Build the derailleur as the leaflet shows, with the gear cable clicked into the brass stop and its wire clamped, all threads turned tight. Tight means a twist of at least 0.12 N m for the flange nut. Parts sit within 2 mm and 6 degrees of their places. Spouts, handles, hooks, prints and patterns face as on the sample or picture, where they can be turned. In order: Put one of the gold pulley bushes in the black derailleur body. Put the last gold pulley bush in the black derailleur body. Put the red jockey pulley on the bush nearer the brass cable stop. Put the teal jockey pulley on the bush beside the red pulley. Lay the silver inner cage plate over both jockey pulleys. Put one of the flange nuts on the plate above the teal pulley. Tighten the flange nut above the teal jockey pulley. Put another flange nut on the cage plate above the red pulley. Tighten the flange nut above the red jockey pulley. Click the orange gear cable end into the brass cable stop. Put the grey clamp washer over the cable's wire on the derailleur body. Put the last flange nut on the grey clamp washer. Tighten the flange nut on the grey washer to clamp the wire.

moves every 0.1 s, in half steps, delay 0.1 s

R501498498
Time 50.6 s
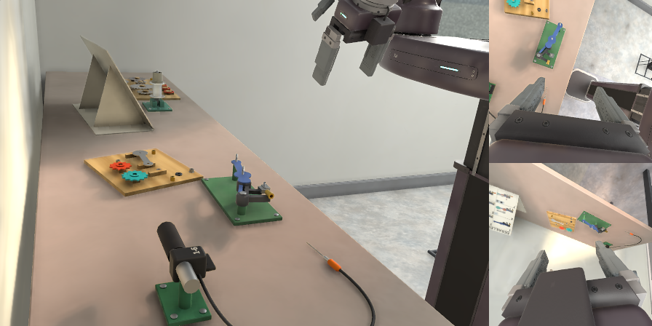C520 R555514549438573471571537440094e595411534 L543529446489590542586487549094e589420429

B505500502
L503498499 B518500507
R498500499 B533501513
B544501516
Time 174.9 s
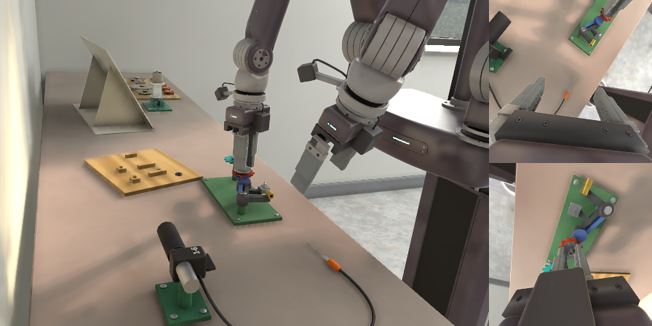C520 R505585481500600500456500410018e531465494 L532563416478590537569487572094e580454414

hold
R502498501500496500500
R502498501500500500482
hold
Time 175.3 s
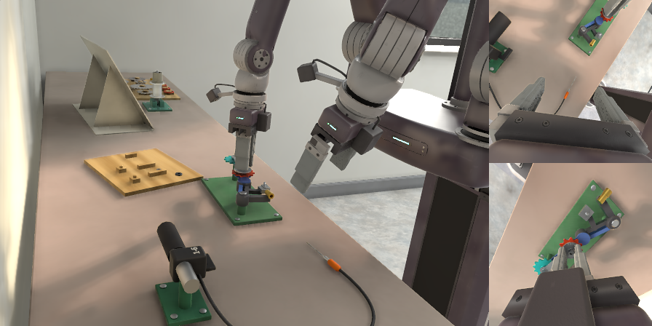C520 R506585481500600500466500406009e531465494 L532563416478590537569487572094e580454414

R501498503
hold
R501498503500508500500
R501498503500546500500
R501498503500586500500
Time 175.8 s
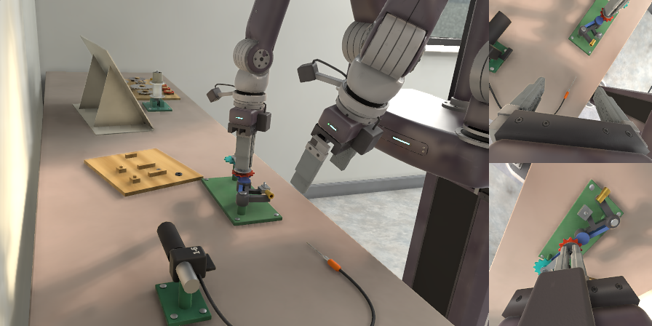C520 R506585481500600500454500411009e531465494 L532563416478590537569487572094e580454414

R501498503500606500500
R501498503500610500500
R501498503498610499500
R501498503498610499500
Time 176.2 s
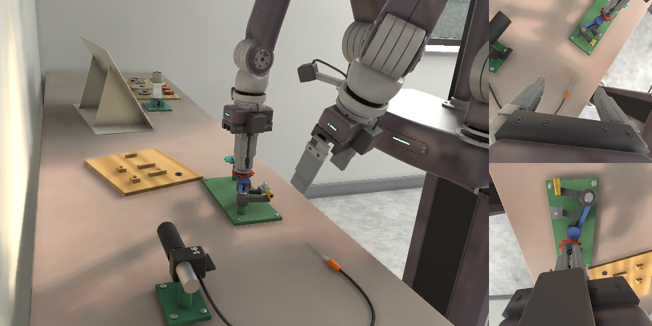C520 R505585481499600500405500470009e531465494 L532563416478590537569487572094e580454414

R503498503498610499500
R503498503501612498500
R503498503501612498500
R503498503499610497500
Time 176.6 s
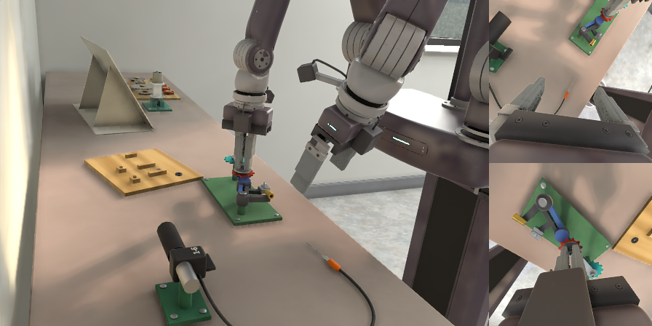C520 R505586481500600501412499548009e531465494 L532563416478590537569487572094e580454414

R503498503498610499500
R503498503498612499500
R504498501500612500500
R504498501501612498500
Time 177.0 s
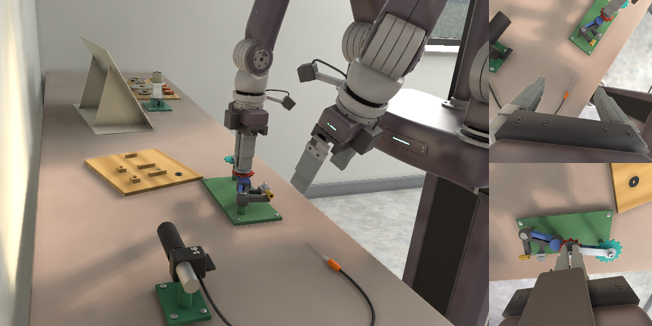C520 R505586481500600500474500596009e531465494 L532563416478590537569487572094e580453414

R504498501499610497500
R504498501498608499500
R504498501498610499500
R504498501498612499500
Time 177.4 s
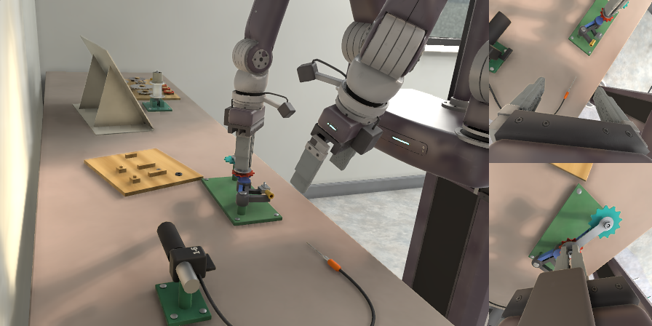C520 R505586481500600500551500586009e531465494 L532563416478590537569487572094e580453414

R504498501498610499500
R504498501500612500500
R504498501500612500500
R504498501498612499500
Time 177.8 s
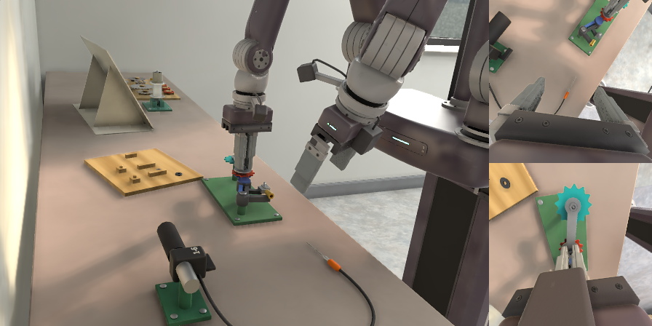C520 R505586481500600500597500523009e531465494 L532563416478590537569487572094e580453414

R502498501498610499500
R502498501498610499500
R502498501498610499500
R502498501498604499500
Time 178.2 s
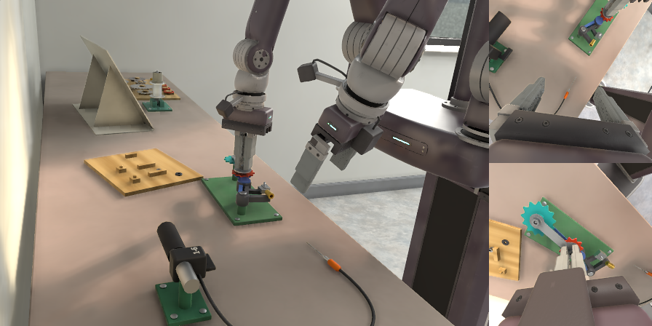C520 R505586481500600500584500446009e531465494 L532563416478590537569487572094e580454414

R502498501501566498500
R502498501501526498500
R502498501500504500500
hold
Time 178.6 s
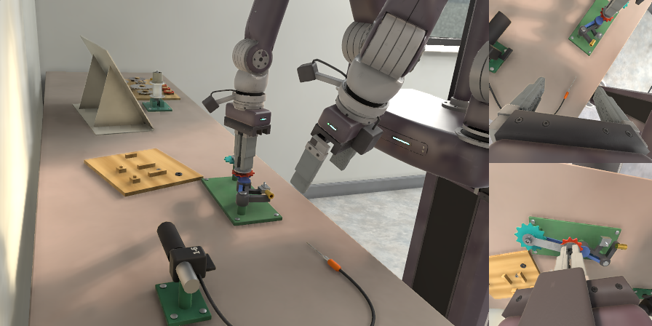C520 R505586481500600500564500423009e531465494 L532563416478590537569487572094e580454414

hold
R502498501500500500510
R502498501500500500509
R502498501500492500500
R502498501499454502500
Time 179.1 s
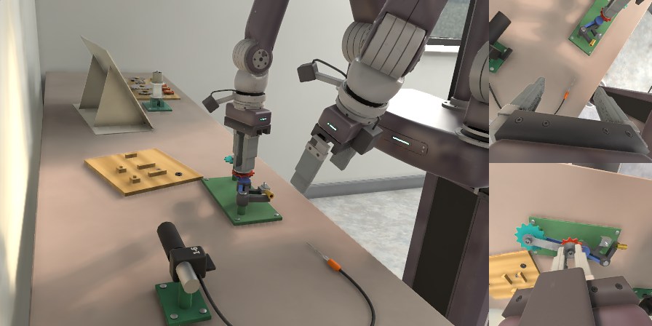C520 R506586481500600500564500424018e531465494 L532563416478590537569487572094e580454414

R502498501499414502500
R502500501500394500500
R502500501502390501500
R502498501502390501500
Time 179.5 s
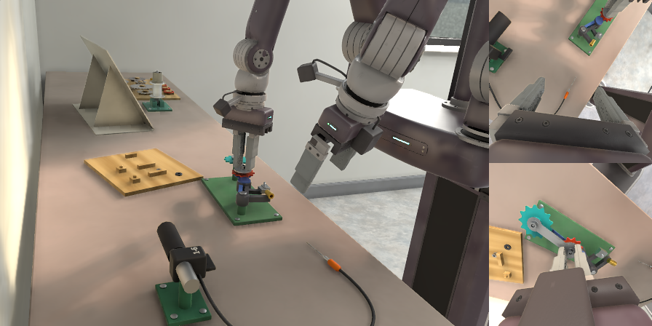C520 R506586481500600500597500475018e531465494 L532563416478590537569487572094e580454414

R502498501500390500500
R501498503500390500500
R501498503500390500500
R502498501500390500500
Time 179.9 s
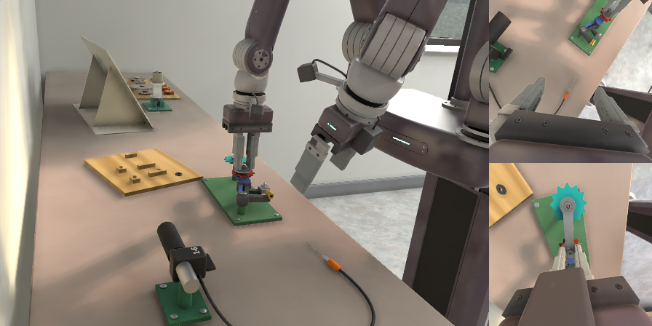C520 R506586481500600500585500552018e531465494 L532563416478590537569487572094e580454414

R502500501500392500500
R502500501500390500500
R502498501499390502500
R502498501499390502500
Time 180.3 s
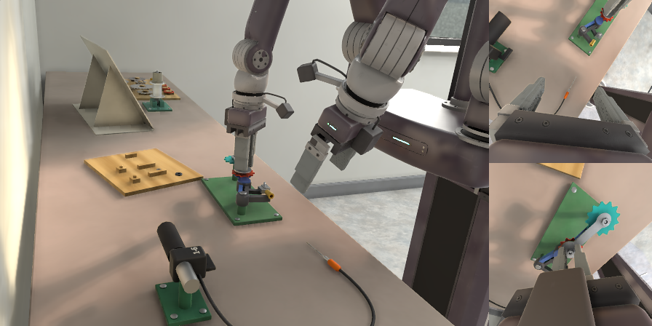C520 R505586481501600500522500598018e531465494 L532563416478590537569487572094e580454414

R502498501502390501500
R500498500502390501500
R502498501500390500500
R501498503500390500500
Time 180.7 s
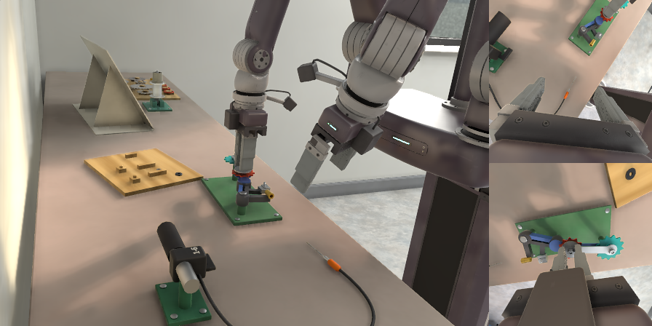C520 R505586481500600500444500583018e531465494 L532563416478590537569487572094e580454414

R501498503501390503500
R502498501501390503500
R502498501500390500500
R502498501500390500500
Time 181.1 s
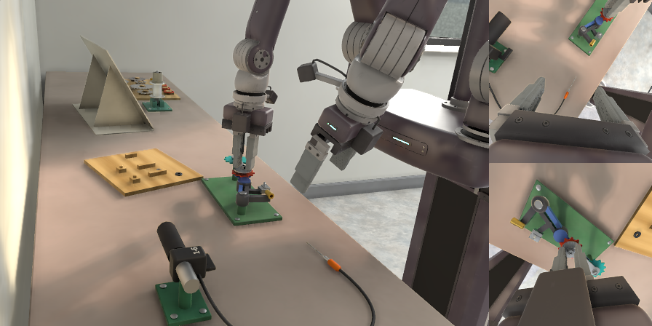C520 R506586481500600500402500518018e531465494 L532563416478590537569487572094e580454414

R502500501500388500500
R502500501501388503500
R502498501501390503500
R502498501500390500500
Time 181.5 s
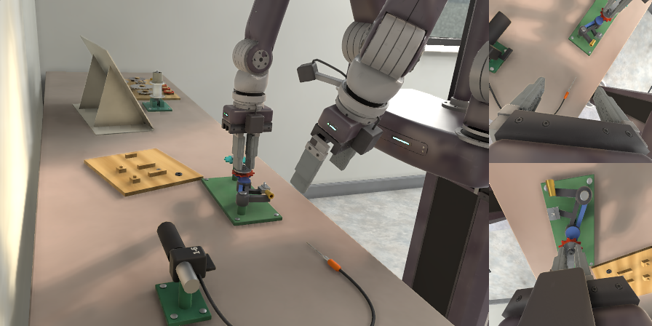C520 R505586481500600500419500441018e531465494 L532563416478590537569487572094e580454414

R502498501500398500500
R502498501500434500500
R502498501
R502498501499496502500
